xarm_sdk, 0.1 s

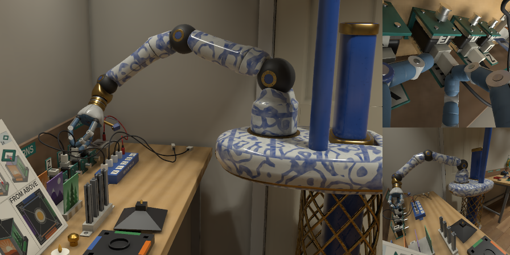R 684 29 85, 18 69 -71, 3 71 70, 20, tips 0 -25 146, 5 13 144, -8 13 145. Base. Camera 66 1374 510, 17 -95 -25, -98 -18 0
arm.set_servo_cartesian([684.2, 28.8, 85.4, 135.3, 6.1, 171.6])
arm.set_gripper_position(119)
arm.move_thumb(0.0, -24.8, 146.5)
arm.move_index(5.5, 12.9, 144.1)
arm.move_middle(-7.9, 12.7, 144.9)
base.move(0.0, 0.0, 0.0)

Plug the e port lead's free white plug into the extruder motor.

arm.set_servo_cartesian([685.6, 30.2, 71.2, 136.3, 5.5, 171.7])
arm.set_gripper_position(29)
arm.move_index(-5.2, -1.6, 136.5)
arm.move_middle(5.0, -0.3, 136.3)
base.move(0.2, -0.2, 0.0)
